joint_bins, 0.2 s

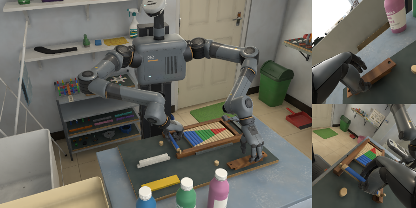R joints 69 58 -71 106 114 -60 -46, 499 -49 944, -8 -2 -100, -17 99 -1, 12, tips 17 32 123, 25 61 124, 6 61 124, -13 42 57. L joints 75 64 -88 95 52 -52 75, 695 236 947, 0 0 -100, -99 -16 0, 40, tips 16 -19 123, 26 -75 124, 6 -75 125, -13 -41 66. Torso joints 671. Base. Camera 1466 -336 1748, -84 18 -52, 23 97 -2

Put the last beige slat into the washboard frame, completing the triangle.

127 125 126 126 124 130 127 0 128 128 128 128 128 128 128 128 128 128 128 128 128 128 128 128 128 128 128 106 128 128 128 128 128 128 128 128 128 128 128 128 128 128 128 128
